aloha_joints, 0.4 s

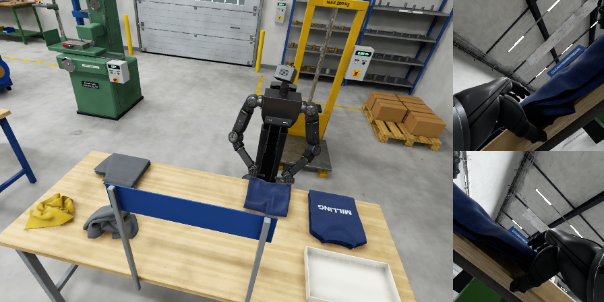R joints 13 21 -57 76 -110 -66 132, 530 -105 -5, 98 -1 -21, 21 0 98, 73, tips 13 -2 105, 18 83 106, 4 84 105, -10 84 102, -24 85 88. L joints 10 21 -51 76 -115 -62 136, 532 115 -4, 98 -2 -21, -21 1 -98, 71, tips 12 2 104, 18 -80 105, 4 -83 105, -11 -82 102, -23 -82 89. Torso joints 721. Base. Camera 1837 -120 1155, -80 -12 -58, -19 98 7
[0.177, 0.363, -0.895, 1.330, -2.005, -1.081, 2.376, 0.88, 0.012, 0.002, 0.104, 0.018, -0.080, 0.105, 0.004, -0.083, 0.105, -0.011, -0.082, 0.102, -0.023, -0.082, 0.089, 0.221, 0.361, -0.987, 1.324, -1.913, -1.150, 2.302, 0.90, 0.013, -0.002, 0.105, 0.018, 0.083, 0.106, 0.004, 0.084, 0.105, -0.010, 0.084, 0.102, -0.024, 0.085, 0.088, 0.721, 0.000, 0.000, 0.000]

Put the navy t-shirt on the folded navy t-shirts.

[0.165, 0.379, -0.886, 1.380, -1.991, -1.065, 2.347, 0.74, 0.012, -0.005, 0.105, 0.018, -0.076, 0.105, 0.004, -0.077, 0.105, -0.011, -0.074, 0.102, -0.023, -0.076, 0.092, 0.209, 0.378, -0.980, 1.376, -1.901, -1.137, 2.271, 0.74, 0.013, 0.005, 0.105, 0.018, 0.077, 0.106, 0.004, 0.075, 0.105, -0.010, 0.077, 0.102, -0.024, 0.075, 0.091, 0.721, 0.000, 0.000, 0.000]
